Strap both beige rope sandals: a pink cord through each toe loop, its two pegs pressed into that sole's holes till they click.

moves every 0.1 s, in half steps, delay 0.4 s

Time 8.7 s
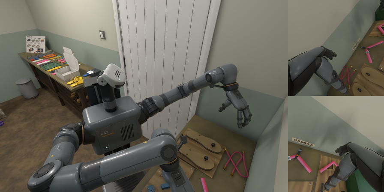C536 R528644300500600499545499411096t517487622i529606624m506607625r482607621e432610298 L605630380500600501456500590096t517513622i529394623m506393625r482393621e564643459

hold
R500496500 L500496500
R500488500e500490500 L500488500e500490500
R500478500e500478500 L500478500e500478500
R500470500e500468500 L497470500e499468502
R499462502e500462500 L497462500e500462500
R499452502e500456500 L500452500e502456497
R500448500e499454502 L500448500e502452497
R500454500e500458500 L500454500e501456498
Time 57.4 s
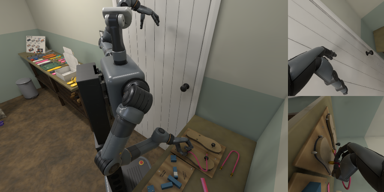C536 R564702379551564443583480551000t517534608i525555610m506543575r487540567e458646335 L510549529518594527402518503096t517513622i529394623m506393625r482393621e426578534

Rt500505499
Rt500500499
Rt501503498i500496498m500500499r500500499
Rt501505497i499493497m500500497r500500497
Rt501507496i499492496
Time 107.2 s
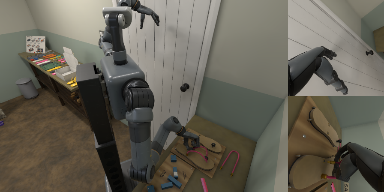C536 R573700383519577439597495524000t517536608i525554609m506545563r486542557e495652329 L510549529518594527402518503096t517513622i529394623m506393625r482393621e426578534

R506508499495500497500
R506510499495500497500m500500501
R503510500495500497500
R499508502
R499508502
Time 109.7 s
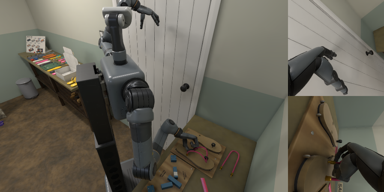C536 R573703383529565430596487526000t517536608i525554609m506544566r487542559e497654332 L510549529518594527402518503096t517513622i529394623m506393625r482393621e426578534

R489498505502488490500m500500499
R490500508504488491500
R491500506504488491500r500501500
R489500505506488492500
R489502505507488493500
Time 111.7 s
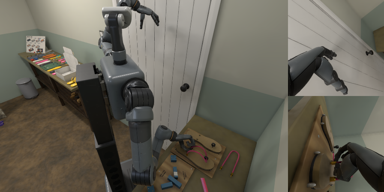C536 R571704386551564442586469542000t514539606i525555609m506545563r486543557e496649324 L509549529518594527402518503096t517513622i529394623m506393625r482393621e426578534

R499516494
hold
hold
R500512497t505505499i499492496m500500501r500499500
R498506499t505499501i500498498m500499505r500498504
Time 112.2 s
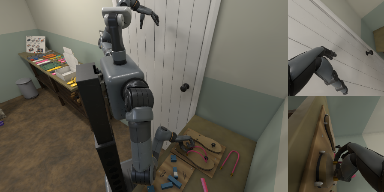C536 R571706386551564442586470542000t512538606i525556609m506545563r486543557e496650325 L509549529518594527402518503096t517513622i529394623m506393625r482393621e426578534

R496502502t504492502i501506499m500498508r500500506
R494494505t504490501i501509499m500500506r500498508
R489480512504500505500t503491501i501508500m500501507r500498507
R487466515510502510500t501495500m500501506r500499504
R489454512520504517500i500501500m500500504r500500502
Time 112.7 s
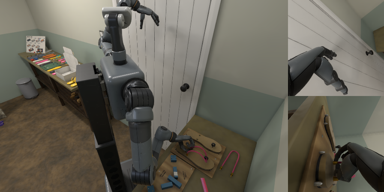C536 R570706386550564442586471542000t515535607i525558609m506544568r487542560e496650325 L510549529518594527402518503096t517513622i529394623m506393625r482393621e426578534

R497448508529510525500t500501500e487488484
R518448495537522531500t500501500e490496493
R537456482540534530500e491506509
R559470468537546521500e501520530
R574484457530558513500e514530549
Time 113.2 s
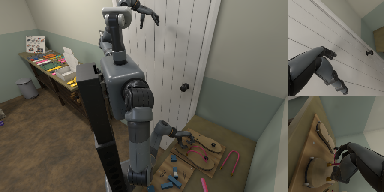C536 R567697389539578451591477535011t517527607i526565609m506544575r487541566e493648323 L510549529518594527402518503096t517513622i529394623m506393625r482393621e426578534

R583492451529564508500e526534560
R584496449527566504500e536530564
R584500449524566500500e543524564
R583504451522564496500e551516560
R583514451518558495500
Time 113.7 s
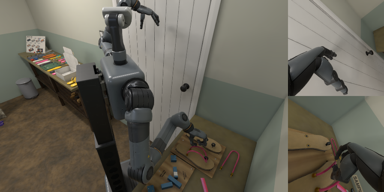C536 R583690381505596472598491484010t517528607i526565609m506544575r487541567e495654332 L510549529518594527402518503096t517513622i529394623m506393625r482393621e426578534

R582524453513552495500
R580534456509546494500
R576542458506542495500
R569548461505536493500
R561552465502530494500
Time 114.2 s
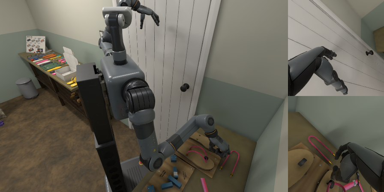C536 R606692369496600494574499432010t517528607i526565609m506544575r487541567e509658347 L510549529518594527402518503096t517513622i529394623m506393625r482393621e426578534

R544556475501522496500
R529558483501514496500
R513538492
hold
hold
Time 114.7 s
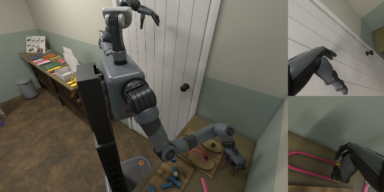C536 R623706359498600500548501412010t517528607i526565609m506544575r487541567e524655355 L510549529518594527402518503096t517513622i529394623m506393625r482393621e426578534

hold
R501500498
R503504500
R503510502
R502512504
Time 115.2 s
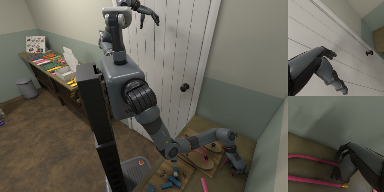C536 R625710358500600500546500411010t517528607i526565609m506544575r487541567e525655356 L510549529518594527402518503096t517513622i529394623m506393625r482393621e426578534

R500510503
R500510500
R500512500
R500512500
R498500499i500500501
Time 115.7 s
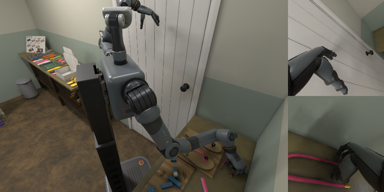C536 R625713359500600500546500411010t517528607i526565609m506544575r487541567e526654357 L510549529518594527402518503096t517513622i529394623m506393625r482393621e426578534

hold
hold
hold
R500500500
hold
